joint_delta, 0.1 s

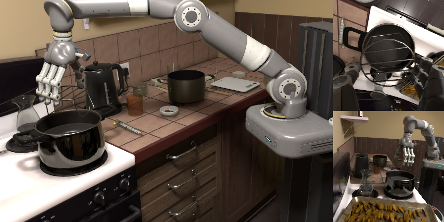R joints 17 47 3 43 -37 101 -92, 762 -219 1176, 10 -9 -99, 69 72 1, 142, tips 0 -85 176, 30 74 178, 0 80 179, -30 72 179. Torso joints 784. Base. Camera 776 1063 1575, -26 -89 -37, -96 29 -5

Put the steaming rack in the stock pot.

R501503502507505485508485t500515503i500490502m500495501r500491501
